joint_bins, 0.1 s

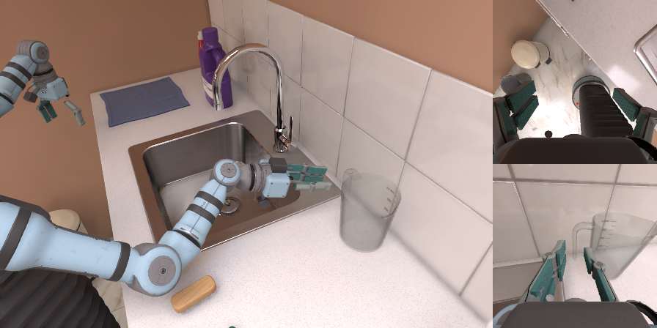R joints 23 36 78 -27 -58 60, 510 -618 1023, 51 -81 -28, -84 -54 3, 32. L joints 70 0 45 0 -115 0, 553 212 1031, 0 0 -100, 0 -100 0, 120. Torso joints 392. Camera -93 -702 1560, 71 32 -62, 36 -93 -7

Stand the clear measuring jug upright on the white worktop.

128 128 128 128 128 128 67 128 128 129 128 128 128 255 128
